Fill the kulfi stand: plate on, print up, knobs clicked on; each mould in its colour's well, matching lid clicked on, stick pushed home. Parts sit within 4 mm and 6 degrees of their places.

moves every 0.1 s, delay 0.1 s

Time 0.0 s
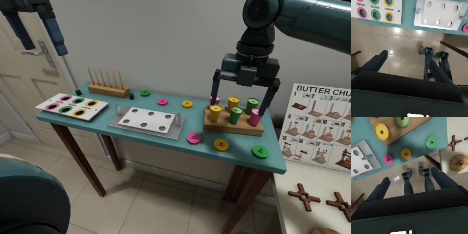C539 R540560334500600500593499463110e588517278 L418529349501600500593499463110e399486278 E523539

hold
B500501500
B501504500
B503508500
B505511500
B506515500
B507518500
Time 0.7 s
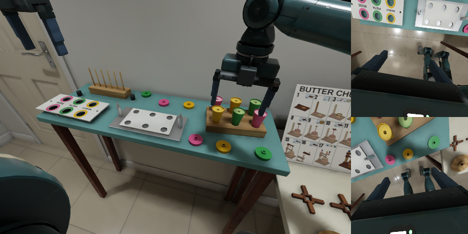C539 R540560334500600500593499463110e588517278 L418529349501600500593499463110e399486278 E523539

B509522500
B510524501
B511527501
B511530500
B512532500
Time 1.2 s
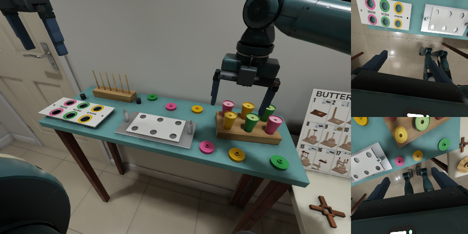C539 R540560334500600500593500463110e588517278 L418528349501600500593499463110e399486278 E523539

B513534500
B514535500
B515536500
B515537501
B515538501
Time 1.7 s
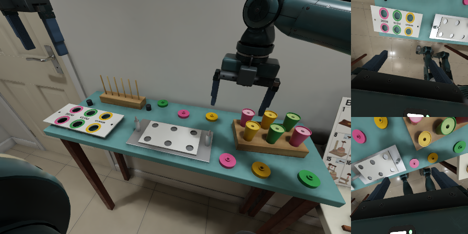C539 R540560334500600500593499463110e588517278 L418529349501600500593499463110e399486278 E523539

B515538501
B514537500
B514536500
B514536500
B513534500
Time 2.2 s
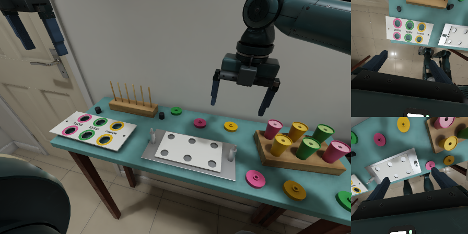C539 R540560334500600500593499463110e588517279 L418528349501600500593499463110e399486278 E523539

B512532500
B512530501
B511528501
B510525500
B509522500
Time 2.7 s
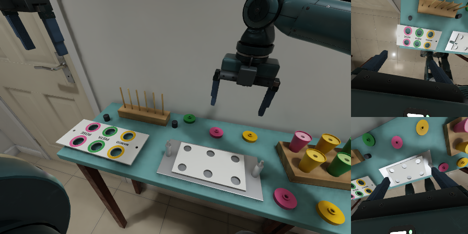C539 R540560334501600500593499463110e588517278 L419529349501600500593499463110e399486278 E523539

B508519500
B506515500
B504512500
B503509500
hold
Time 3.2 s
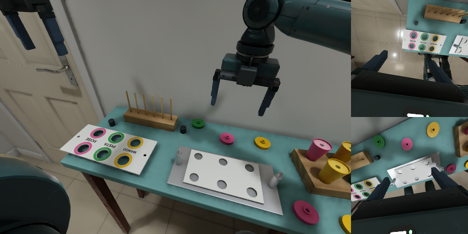C539 R540561334501600500593499463110e588517278 L419529349501600500593499463110e399486278 E523539

hold
hold
hold
hold
hold
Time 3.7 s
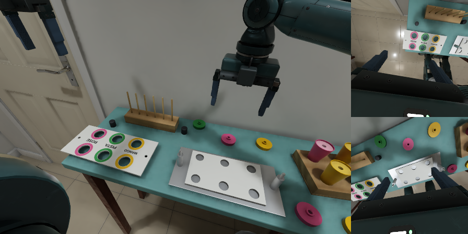C539 R540560334500600500593499463110e588517279 L418528349501600500593499463110e399486278 E523539

hold
E499500
E486507
E460519
E433532
E419539
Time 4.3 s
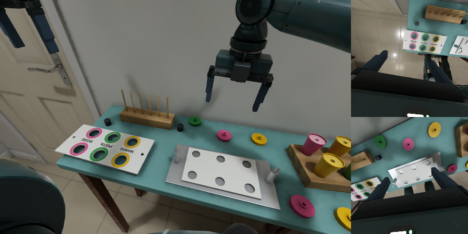C540 R533560337500600500595499468110e585516284 L412528345501600500595499469110e396486272 E520541

E426536
E453523
hold
hold
hold
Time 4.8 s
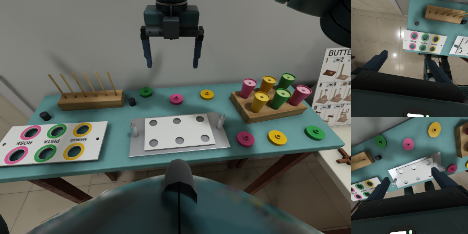C550 R497557343501600500600499501110e563513310 L379525311501600500600499501110e388482237 E501550

hold
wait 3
L499500499
L498501498500498500500
L496501495500496499500
L494502493501494499500
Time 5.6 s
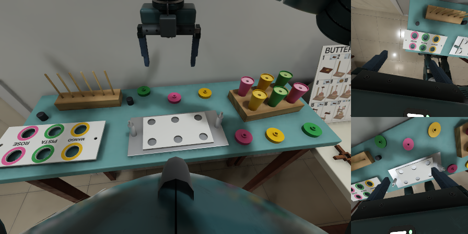C550 R496557343501600500600499502110e562513311 L377525310501600500600499504110e387482236 E500550

L492503491501492499500
L490503488501491498500
L489505486500489497500
L488507485500488497500
L488509484501487497500e491513484
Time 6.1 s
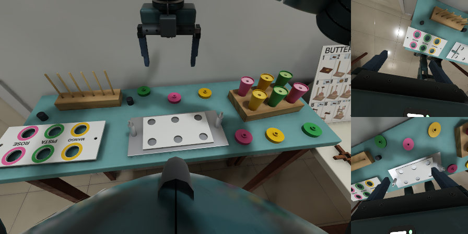C550 R496557343501600500600499502110e562513311 L373527303505600502598495521110e385485230 E500550

L489510483501485496500e489516483
L489513483500484495500e490517484
L490516483499484494500e490518484
L493518484499484494500e490520484
L495519485499484493500e490522485
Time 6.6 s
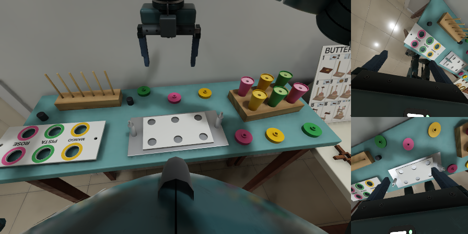C550 R496557343501600500600499502110e562513311 L367534294513599505586486548110e380494221 E500550

L497522487498484493500e490525487
L500524489497484493500e490526490
L503524492496484492500e490528492
L506524495496485492500e490529495
L510525499496487492500e491529497
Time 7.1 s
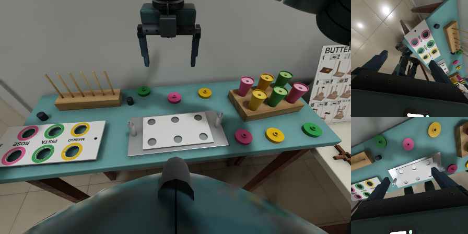C550 R496557343501600500600499502110e562513311 L367547288526596506565478573110e374508214 E500550

L513524502495487492500e491530501
L516522505494488493500e492528504
L518521507494489494500e492528509
L520518509494491495500e493525511
L522515511494491497500e494522514
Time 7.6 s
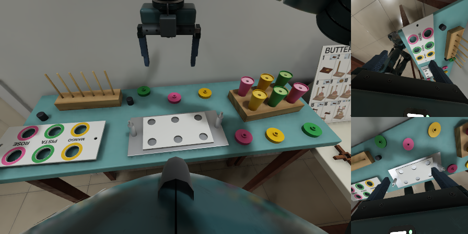C550 R496557343501600500600499502110e562513311 L376560291537593504543479588110e370524215 E500550

L523512512494492498500e495519515
L524509513494493499500e495516518
L523506513494493500500e496514520
Re499501501 L523503513495493502500e497511521
L522502512495493503500e497506521
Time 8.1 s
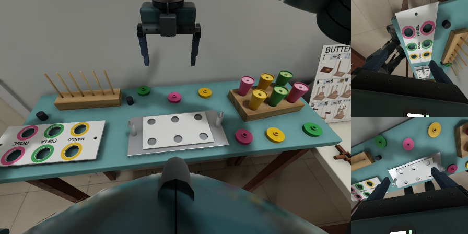C550 R496556343501600500600499502110e562512311 L389564298538592499529489595110e367533224 E500550

L521499512496494504500e498501521
L519498510496494506500e499500519
L517495509497493507500e500498518
L516494508498493507500
L514494507498493507500
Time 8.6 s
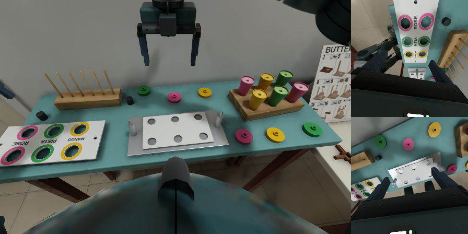C550 R496556343501600500600499502110e562513311 L399563304528596496517499598110e366535235 E500550

L511494506498493507500e502494516
L509493505499493508500e502493514
Re501499499 L508493504500494508500e502487509
L506493503501494507500e503486506
L505491503501493508500
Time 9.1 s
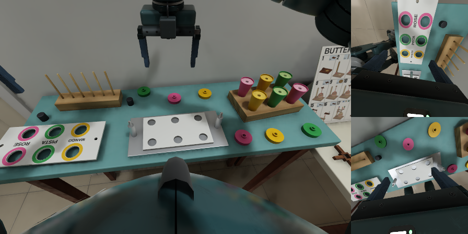C550 R496557343501600500600499502110e562513311 L405561306516599496506503600110e366533243 E500550

L504490502501492508500
L502492502501493506500
L501495501501495505500e502490503
L501496501501496505500
L501496500501497503500
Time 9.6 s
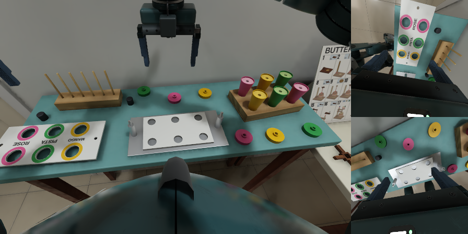C550 R496557343501600500600499502110e562513311 L406556307503600499493501600110e368526246 E500550

L500497500501498502500
L500498500501498502500
L500499500500499501500
hold
hold
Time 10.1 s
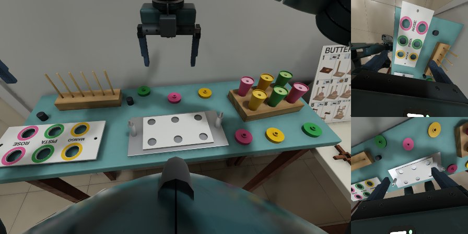C550 R496557343501600500600499502110e562513311 L406555307500600500489500599110e368524247 E500550

R509500497500500500460 L500509500500500500460
R521500494500500500460 L500519500500500500460
R536501490500501500460 L501531501500500500460
R546501486500501500462e547500490 L501542501500500499464
R550500485e550500485 L501547501
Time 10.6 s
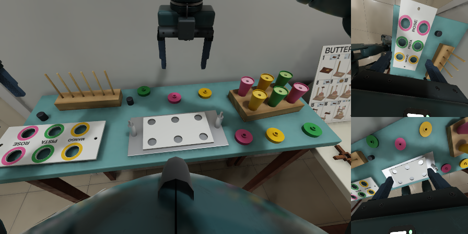C550 R507557340501600500600499501087e572514310 L406566308500600500489500599085e367527246 E500550

R551500485500501500500 L501547501
R551501485 L500544501
R551501485 L500538500
R551500485499501500500 L500527500
R550500485e540505470 L500516500
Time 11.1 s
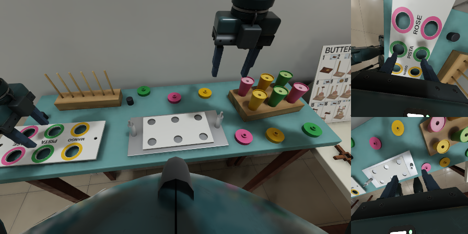C550 R536557332500600501600500500062e599516300 L406590308500600500490500599063e367533244 E500550

R551501484499501499500 L500508500
R551501484500501499500 L500503500
R550501486
R551501486500501500500
R551501485
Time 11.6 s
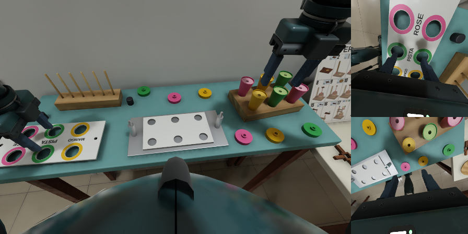C550 R564558324500600501600500498062e620521282 L406593308500600500490500599063e366533244 E500550

R550500485499501499500
R547500486 L500500500
R543501487
R531501490
R519500495
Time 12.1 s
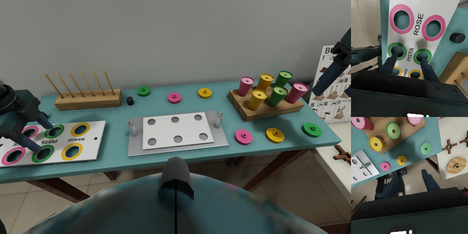C550 R590558317500600500600500497062e631528262 L406593308500600500490500599063e366533244 E500550

R509500498
hold
hold
hold
L500506501
L500512502
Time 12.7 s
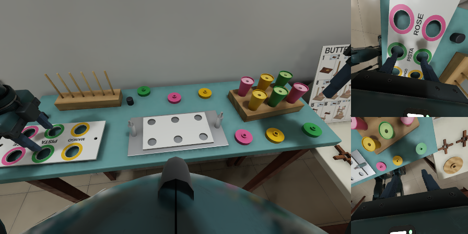C550 R593558316501600500600499497062e633529258 L406593308500600500490500599063e366533244 E500550

L500517501
L501519501
L501515501
L500509500
hold
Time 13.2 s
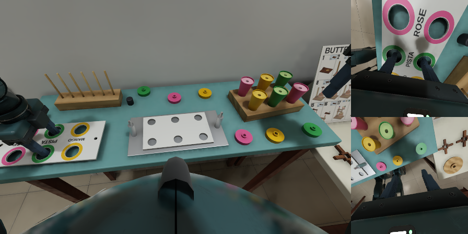C550 R593558316501600500600499497062e633529258 L407601309500600500490500599063e367533246 E500550

hold
L500500500
hold
L500500500499500500460
L500500500499500500460
L500500500500500500460
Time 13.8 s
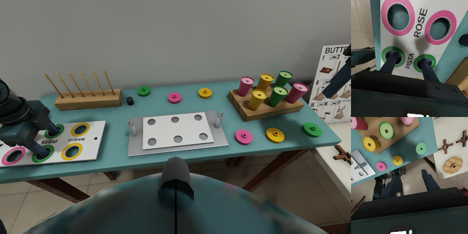C550 R593558316501600500600499497062e633529258 L406602309500600499490501599057e367533246 E500550

L500500500500500500460
L500500500500500500461
hold
L500498500
L500490500500501500500
L500481500500504500500
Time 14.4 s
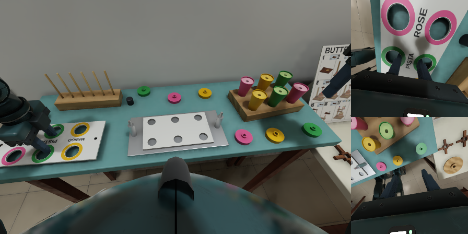C550 R593558316501600500600499497062e633529258 L406602308500600499490501599038e367533246 E500550

L501474500500510501500
L502469500500516501500
L505469501500518500500
L507471501500518500500
L509474501500518500500
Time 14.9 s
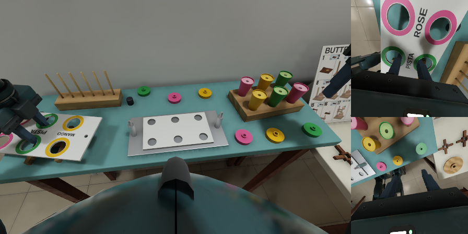C550 R593558316501600500600499497062e633529258 L408588309500600499511501599038e367532245 E500550

L511475501500519500500
L512477502500519500500
L514479502500518500500
L515481502500518500500
L516482502500519500500
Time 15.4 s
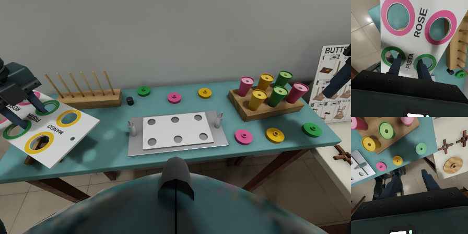C550 R593558316501600500600499497062e633529258 L414575310500600499546501589038e368527250 E500550

L517484502500518500500
L517485503500518500500
L518486503500518500500
L519487503500518500500
L520489502500519500500
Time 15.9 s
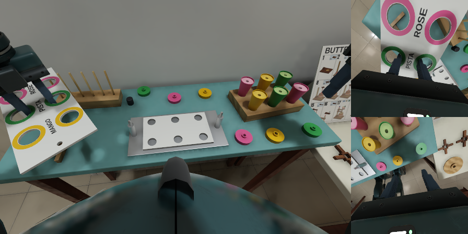C550 R593558316501600500600499497062e633529258 L423566311500600499574501567038e371521258 E500550

L519490502500519500500
L520491503500518500500
L520492503500518500500
L520493503500518500500
L520494503500518500500
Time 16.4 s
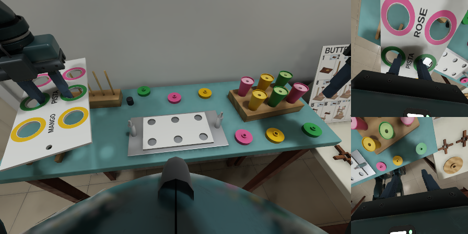C550 R593558316501600500600499497062e633529258 L435561313499600499593501536038e376515267 E500550

L521495503500518499500
L521495502501518499500
L521496502501518500500
L521497503500519500500
L521498504500519500500
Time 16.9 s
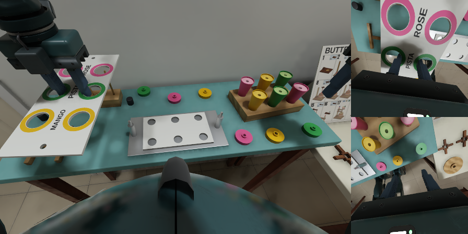C550 R593558316501600500600499497062e633529258 L446558314500600500600500501038e382512276 E500550

L521499503500518500500e515492514
L521499502500518500500
R500499500 L522499503500518500500
L522501503500518500500
L522501503500518500500
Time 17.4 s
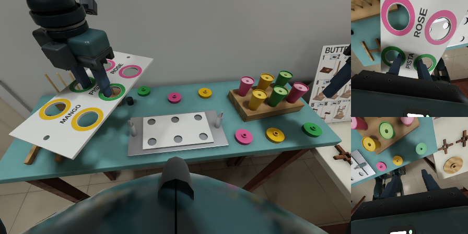C550 R593558316501600500600499497062e633529258 L458558316500600500594500466038e390508284 E500550

L522502503500518500500
L522503503501519500500
L522503503501519500500
L523504503500518500500
L523506503500518500500e519499513
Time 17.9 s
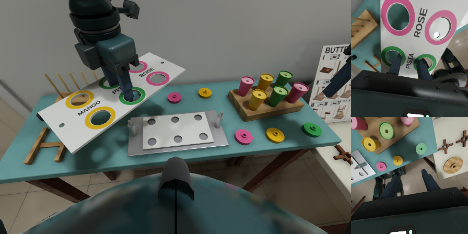C550 R593558316501600500600499497062e633529258 L471559318499600501575501434038e400508293 E500550

L523507503500518499500e519500512
L524508503500518500500
L524510503500518500500
L524511503500518500500
L524513503500519499500
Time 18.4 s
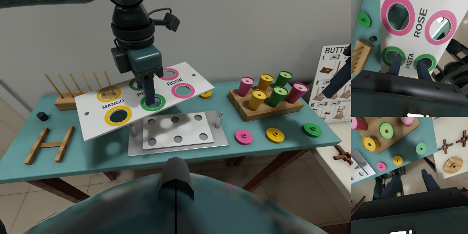C550 R593558316501600500600499497062e632529258 L484564320499600500548500412038e411510301 E500550

L524516504501519500500
L523520503501517500500
L521527503500513500500e520513510
L518532503500508500500e517512508
L512527502
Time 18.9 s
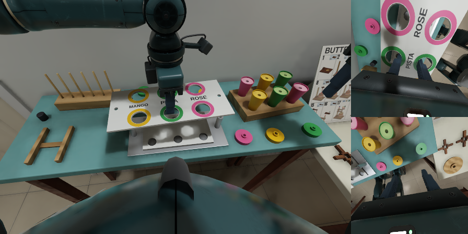C550 R593558316501600500600499497062e632529258 L497575322500600501517501401038e423516307 E500550

L505518500
L501510500
hold
hold
hold
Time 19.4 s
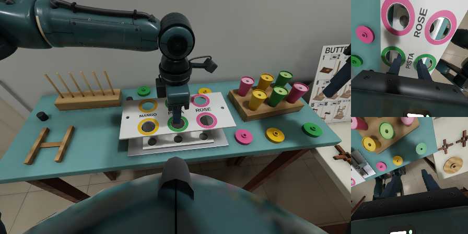C550 R593558316501600500600499497062e632529258 L500584322500600501514501401038e426520309 E500550

hold
L501501499499501500500
L502504498499501501500
L501506498
L500508499
L500509500
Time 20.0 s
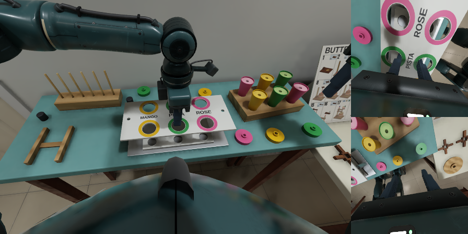C550 R593558316501600500600499497062e632529258 L501586322499600500513500401038e427521310 E500550

L500509500
L500509500
L500508500
L500505500
hold
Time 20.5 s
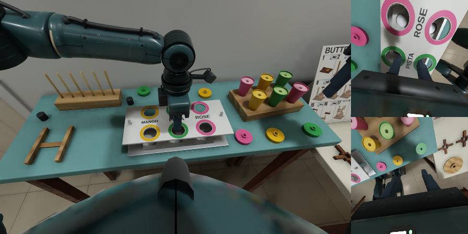C550 R593558316501600500600499497062e633529258 L501591322499600500513500401038e427524310 E500550

hold
L500502500500500500514
hold
hold
hold
L500495499
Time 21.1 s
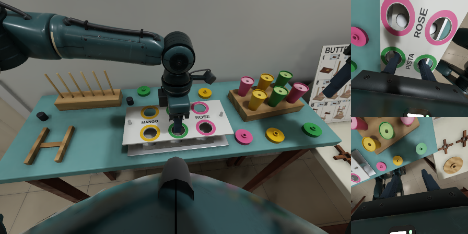C550 R593558316501600500600499497062e633529258 L501592322499600500513500401052e427524310 E500550

L500486500500499500500
L497480503500492500500
L492480506500481500500
L486485510500472500500e489489495
L482490514500466500500e485490494
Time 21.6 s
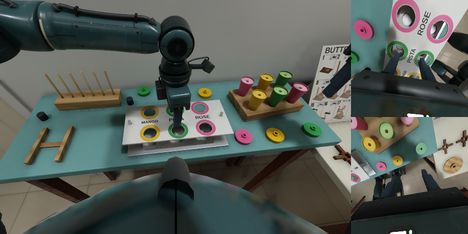C550 R593558316501600500600499497062e632529258 L499585323499600500527500404052e425520309 E500550

L479494516500463500500e484493494
L480497515500463500500e484496494
L481499515500463500500e486498495
L481501515500463500500e488498495
L481501514500462500500e488498495
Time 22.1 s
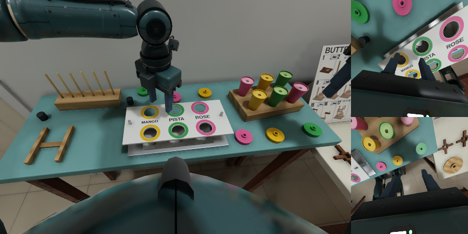C550 R593558316501600500600499497062e633529258 L488582331499600499582500443052e418517306 E500550

L482502513500463500500e488499495
L483503514500463500500e490500496
L483503514500463500500e491499496
L482504513500463500500e491500496
L482504513500463500500e492500496
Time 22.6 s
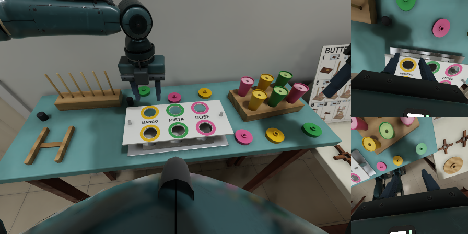C550 R593558316501600500600499497062e633529258 L478583339500600499599500512052e412517303 E500550

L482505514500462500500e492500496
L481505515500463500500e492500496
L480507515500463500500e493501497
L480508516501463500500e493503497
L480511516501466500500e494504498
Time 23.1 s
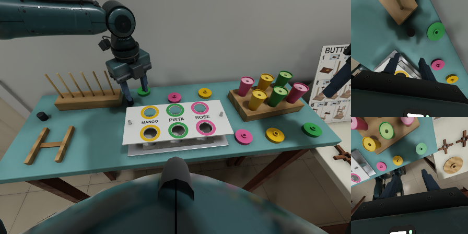C550 R593558316501600500600499497062e633529258 L467586347501600499567500574052e408517301 E500550

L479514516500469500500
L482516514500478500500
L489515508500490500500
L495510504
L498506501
